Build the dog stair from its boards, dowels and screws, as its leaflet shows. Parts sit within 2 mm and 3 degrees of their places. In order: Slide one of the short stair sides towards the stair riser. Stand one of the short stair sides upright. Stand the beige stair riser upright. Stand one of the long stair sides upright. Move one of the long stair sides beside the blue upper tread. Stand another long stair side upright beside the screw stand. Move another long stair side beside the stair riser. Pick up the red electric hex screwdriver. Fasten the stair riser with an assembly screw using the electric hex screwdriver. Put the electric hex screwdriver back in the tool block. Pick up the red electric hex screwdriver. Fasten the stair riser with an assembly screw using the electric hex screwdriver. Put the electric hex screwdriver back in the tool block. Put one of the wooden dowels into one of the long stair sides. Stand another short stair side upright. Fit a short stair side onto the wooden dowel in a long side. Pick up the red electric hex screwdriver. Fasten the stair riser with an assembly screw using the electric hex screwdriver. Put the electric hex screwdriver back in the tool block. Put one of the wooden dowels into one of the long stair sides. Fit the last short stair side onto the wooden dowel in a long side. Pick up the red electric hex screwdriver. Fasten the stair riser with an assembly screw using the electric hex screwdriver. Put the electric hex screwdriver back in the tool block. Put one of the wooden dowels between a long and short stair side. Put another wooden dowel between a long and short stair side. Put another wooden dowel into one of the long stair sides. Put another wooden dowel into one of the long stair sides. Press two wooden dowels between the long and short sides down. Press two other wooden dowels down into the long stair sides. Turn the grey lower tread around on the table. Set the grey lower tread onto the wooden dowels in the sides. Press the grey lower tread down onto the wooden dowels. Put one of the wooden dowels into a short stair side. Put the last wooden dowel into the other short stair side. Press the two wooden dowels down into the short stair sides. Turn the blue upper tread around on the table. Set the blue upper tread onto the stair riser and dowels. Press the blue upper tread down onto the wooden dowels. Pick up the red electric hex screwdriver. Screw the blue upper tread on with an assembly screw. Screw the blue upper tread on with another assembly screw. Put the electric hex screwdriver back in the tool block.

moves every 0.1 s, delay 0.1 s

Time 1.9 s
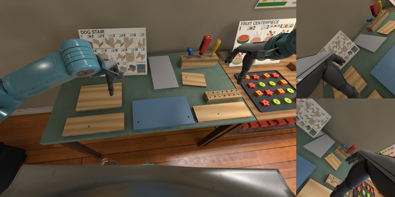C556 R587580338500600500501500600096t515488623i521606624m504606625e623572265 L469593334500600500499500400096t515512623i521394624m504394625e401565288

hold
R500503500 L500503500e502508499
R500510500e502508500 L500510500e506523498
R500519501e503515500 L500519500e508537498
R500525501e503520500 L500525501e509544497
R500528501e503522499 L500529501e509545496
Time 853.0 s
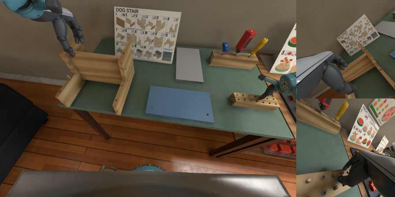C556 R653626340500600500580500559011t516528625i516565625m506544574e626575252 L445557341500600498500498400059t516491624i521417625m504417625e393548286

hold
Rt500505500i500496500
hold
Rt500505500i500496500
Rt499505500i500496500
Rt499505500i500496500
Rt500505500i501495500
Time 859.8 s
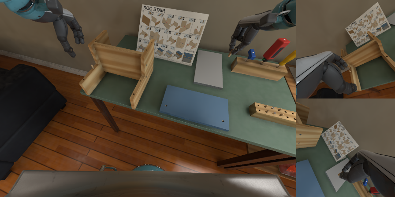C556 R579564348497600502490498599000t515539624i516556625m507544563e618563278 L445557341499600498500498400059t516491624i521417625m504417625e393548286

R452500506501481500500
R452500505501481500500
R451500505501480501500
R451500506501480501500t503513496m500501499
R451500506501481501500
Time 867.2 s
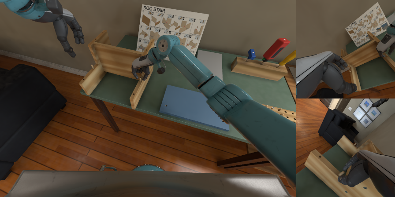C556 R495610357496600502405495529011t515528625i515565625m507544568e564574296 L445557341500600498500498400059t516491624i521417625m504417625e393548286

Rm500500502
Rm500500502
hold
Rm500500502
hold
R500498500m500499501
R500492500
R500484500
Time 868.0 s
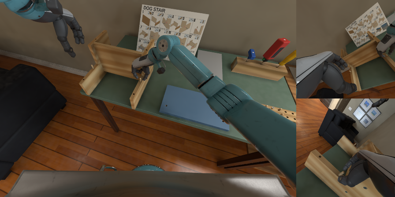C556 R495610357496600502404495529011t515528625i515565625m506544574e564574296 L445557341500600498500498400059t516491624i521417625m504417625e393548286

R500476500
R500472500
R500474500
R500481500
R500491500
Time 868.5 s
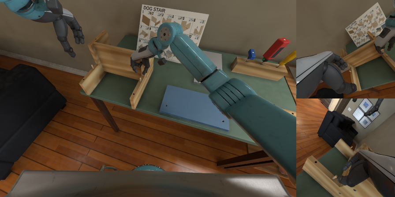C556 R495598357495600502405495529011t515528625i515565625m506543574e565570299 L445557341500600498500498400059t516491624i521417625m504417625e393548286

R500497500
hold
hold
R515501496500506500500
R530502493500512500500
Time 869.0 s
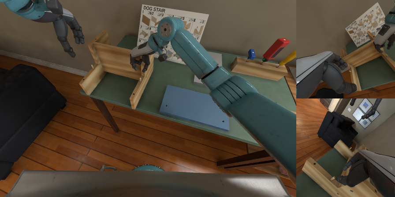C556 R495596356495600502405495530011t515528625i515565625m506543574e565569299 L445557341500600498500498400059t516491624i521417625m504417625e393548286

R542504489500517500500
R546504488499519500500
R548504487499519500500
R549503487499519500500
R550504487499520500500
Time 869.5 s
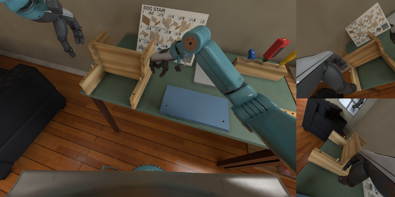C556 R518598351496600503419495558011t515528625i515565625m506543574e584578291 L445557341500600498500498400059t516491624i521417625m504417625e393548286

R549504488499520500500
R549504488499520500500
R549503487499520499500
R549503487499520499500
R549504487499519500500
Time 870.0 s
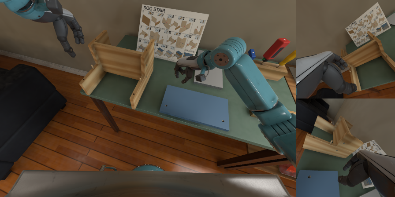C556 R544599344497600503445496583011t515528625i515565625m506543574e602583277 L445557341500600498500498400059t516491624i521417625m504417625e393548286

R549504488499519500500
R549504488499520500500
R549503488499520499500
R549503487499520499500
R549504487499520500500
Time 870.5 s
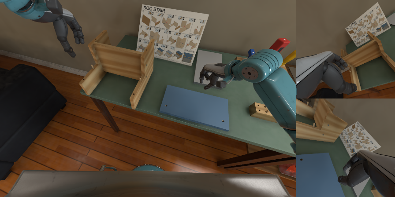C556 R570601338498600503478497597011t515528625i515565625m506543574e616582262 L445557341500600498500498400059t516491624i521417625m504417625e393548286

R549504487499520500500
R549503488499520499500
R549503488499520499500
R549504488499520500500
R549504487499520500500
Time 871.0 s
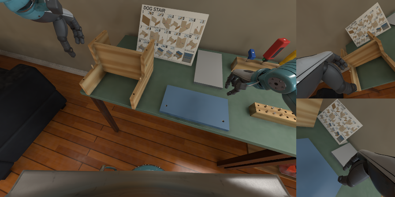C556 R595603331499600502514498599011t515528625i515565625m506543574e626577247 L445557341500600498500498400059t516491624i521417625m504417625e393548286

R549504487499519499500
R549503488499519499500
R549503488499520499500
R549504487499521500500
R549504487499520500500
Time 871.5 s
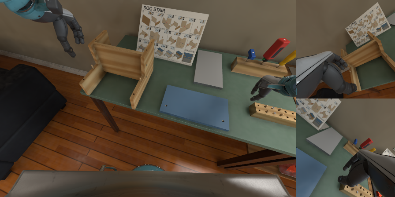C556 R621605325499600501548499588011t515528625i515565625m506543574e631573235 L445557341500600498500498400059t516491624i521417625m504417625e393548286

R549503487500520499500
R549503488500520499500
R549504488499520499500
R549504488499520499500
R548505488499519499500
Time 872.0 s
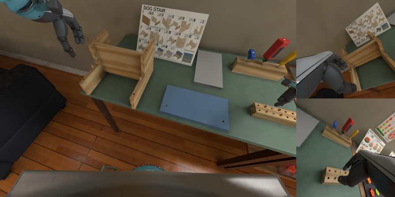C556 R647607319500600500576500565011t515528625i515565625m506543574e631573230 L445557341500600498500498400059t516491624i521417625m504417625e393548286

R542511489499517500500
R533518491500514500500
R519523495500508499500
R506524498
R500515500
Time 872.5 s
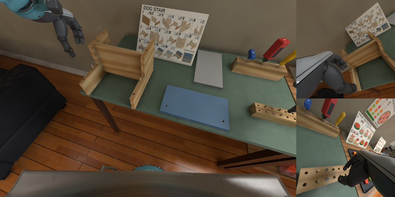C556 R664615314500600500589501546011t515528625i515565625m506543574e630575231 L445557341500600498500498400059t516491624i521417625m504417625e393548286

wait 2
R500500500
hold
R500504500
R500510500
R500514500
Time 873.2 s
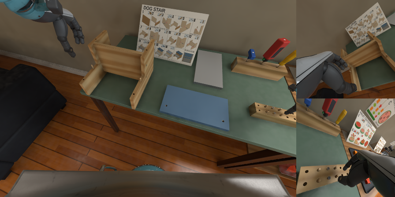C556 R664618314500600500589500546011t515528625i515565625m506543574e629577231 L445557341500600498500498400059t516491624i521417625m504417625e393548286

R500515500e498502499
R500515500
R501513500
R500510500
hold
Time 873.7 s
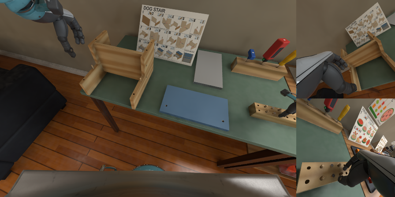C556 R664625314500600500589500546011t515528625i515565625m506543574e628579231 L445557341500600498500498400059t516491624i521417625m504417625e393548286

hold
hold
Rt500506500i500495500
hold
Ri500495500
Rt500505500i501495500
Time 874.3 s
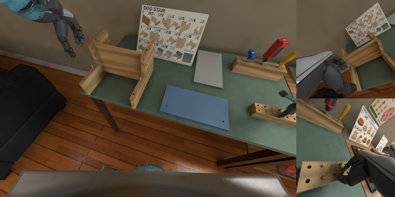C556 R664626314500600500589500546006t515532625i515562625m506543574e627579231 L445557341500600498500498400059t516491624i521417625m504417625e393548286

Rt500505500i501495500
Rt500505500i501495500
Rt500505500i500495500
Rt500503499i500496499
R500501500t501508497i501492497m500500498
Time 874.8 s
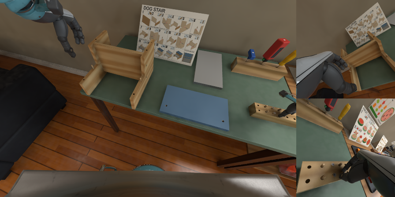C556 R664626314500600500589500546000t515537625i516557626m506543574e627579231 L445557341500600498500498400059t516491624i521417625m504417625e393548286

Rt501513495i502488495m500500497
Ri502488495m500500497
Rt501514495i502486495m500500497
Rm500500497
Rt502513495m500500497
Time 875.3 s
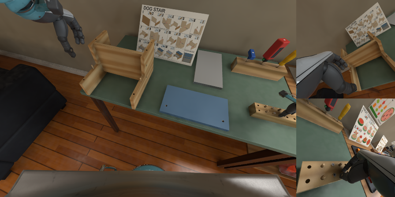C556 R664627314500600500589500546000t515538624i516556625m506543571e627579231 L445557341500600498500498400059t516491624i521417625m504417625e393548286

Rm500500497
R500499500
R500492500m500500497
R500483500
R500472500m500500497
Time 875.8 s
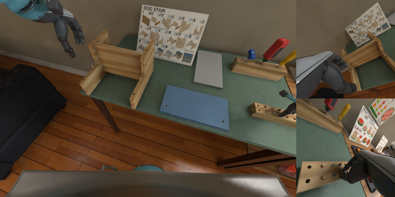C556 R664624314500600500589500546000t515538624i516555626m506544566e628578231 L445557341500600498500498400059t516491624i521417625m504417625e393548286

R500463500
R501453500
R501447500m500501498
R500444500e513476506
R500443500e513474507
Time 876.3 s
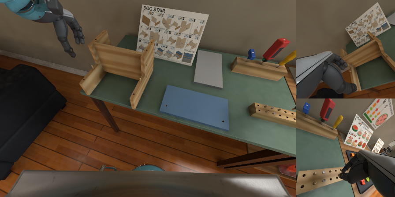C556 R664602314500600500589500546000t515538624i516555626m506544563e633569232 L445557341500600498500498400059t516491624i521417625m504417625e393548286

R500443500e512473509
R500444500500500501500e511471510
R500449500
R500455500
R500464500
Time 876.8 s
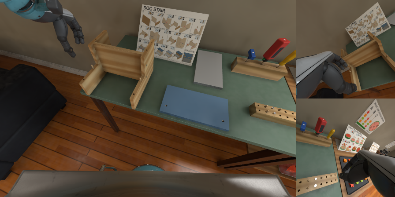C556 R664576314500600500589500546000t515538624i516555626m506545562e638557236 L445557341500600499500499400059t516491624i521417625m504417625e393548286

R500472500
R501485500
R501495500
hold
hold
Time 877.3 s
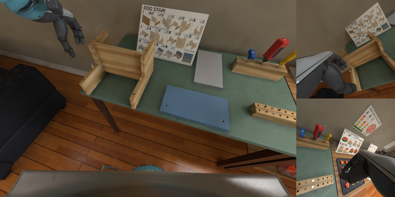C556 R664564314500600500589500546000t515538624i516555626m506545562e640549238 L445557341500600498500498400059t516491624i521417625m504417625e393548286

B500503501
B501513505
B503527511
B504540516
B505550520
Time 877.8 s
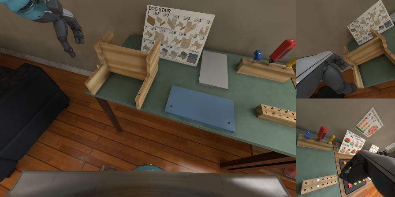C556 R664564314499600500589501546000t515538624i516555626m506545562e641549237 L445557341499600499500499400059t516491624i521417625m504417625e394548286

R498499500 B506557523
B506560525
B505559524
B505555522
B504547519
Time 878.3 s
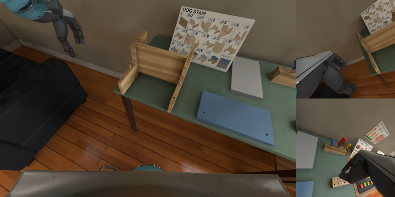C556 R664564314500600500589500546000t515538624i516555626m506545562e643549236 L445557341500600498500498400059t516491624i521417625m504417625e397548286

B503537515
B502524510
B502510505
hold
hold
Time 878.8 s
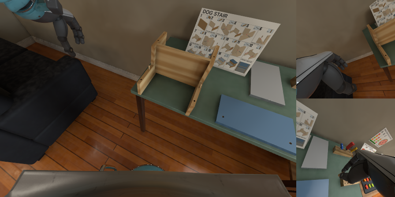C556 R664564314500600500589500546000t515538624i516555626m506545562e640549238 L445557341500600498500498400059t516491624i521417625m504417625e393548286

hold
hold
hold
hold
hold
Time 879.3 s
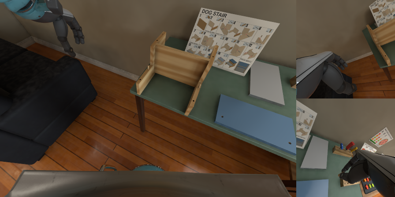C556 R664564314500600500589500546000t515538624i516555626m506545562e640549238 L445557341500600498500498400059t516491624i521417625m504417625e393548286

hold
R486500500500495500500
R472500501500490500500t503513496
R460500501501485500500
R454500502501483500500
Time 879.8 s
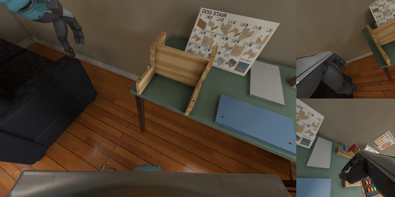C556 R656564314500600500584500554000t515538624i516555626m506545562e639551238 L445557341499600498500498400059t516491624i521417625m504417625e393548286

R451500501500481501500
R450500502500481501500
R449500502501481501500
R448500502501481501500e500499503
R448500502500480501500e502493503
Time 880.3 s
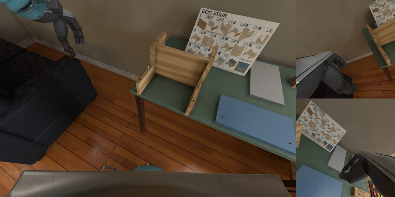C556 R628564315499600502559499581000t515538624i516555626m506545562e638556238 L445557341499600498500498400059t516491624i521417625m504417625e393548286

R449500502500480501500e503488504
R449500502501481501500e503484505
R450499502501481501500
R454499502501482501500
R459500501501484501500e501481509
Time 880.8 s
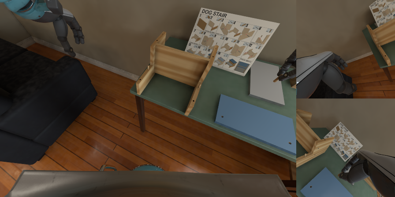C556 R602564316499600502528498596000t515538624i516555626m506545562e640546241 L445557341499600498500498400059t516491624i521417625m504417625e393548286

R460500502500485501500e496506523
R455500506501484501500
R450500509501482501500
R449500512501481501500
R449499515500480501500
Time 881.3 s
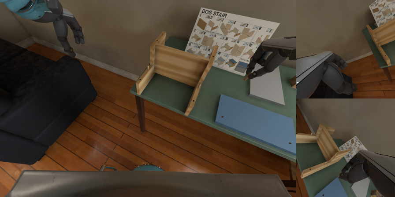C556 R581564318498600503502497600000t515538624i516555626m506545562e635552255 L445557341499600498500498400059t516491624i521417625m504417625e393548286

R450500519500481501500
R450500522501481500500
R450500523501481500500
R451500524501481501500
R452500525501482501500
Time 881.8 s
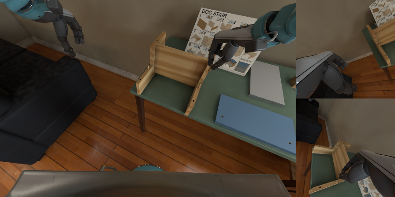C556 R554564329497600502467497594000t515538624i516555626m506545562e619560279 L445557341499600498500498400059t516491624i521417625m504417625e393548286

R452500525502482501500
R451500525502482501500
R451500525501482501500
R452500525501482501500
R452500525502481501500
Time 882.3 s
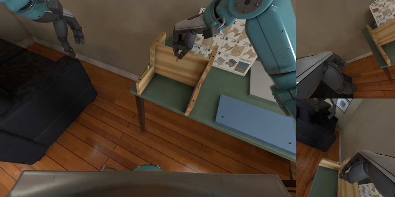C556 R529564342495600502439495579000t515538624i516555626m506545562e600560294 L445557341499600498500498400059t516491624i521417625m504417625e393548286

R452500525502481501500
R451500526501482501500
R451500526501482501500
R455506524501483501500
R464520520502486501500
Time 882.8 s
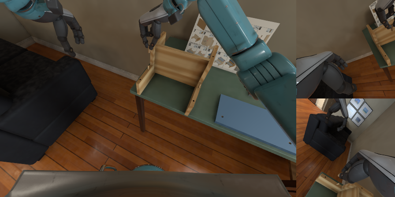C556 R503564354494600502416494554000t515538624i516555626m506545562e578554304 L445557341499600498500498400059t516491624i521417625m504417625e393548286

R475535514502491501500
R488548508501496501500t501513496i503486494
R497553503
R501554501
R501550500
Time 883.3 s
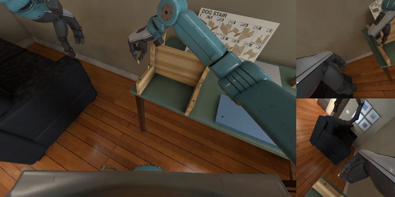C556 R494587359493600502410493543000t515537625i518554625m506545562e568563302 L445557341499600498500498400059t516491624i521417625m504417625e393548286

R501544500
R501536500t502510497i500491497
R501528500500500500500t502507498i499495498
R500520500t503507498m500500501
R500509500m500500502
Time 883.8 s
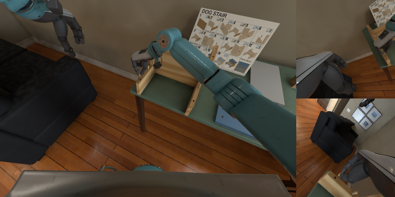C556 R494605359493600502410493543000t515537625i516555625m506545563e568571298 L445557341500600498500498400059t516491624i521417625m504417625e393548286

hold
R500500500
hold
hold
R500502500499500499500
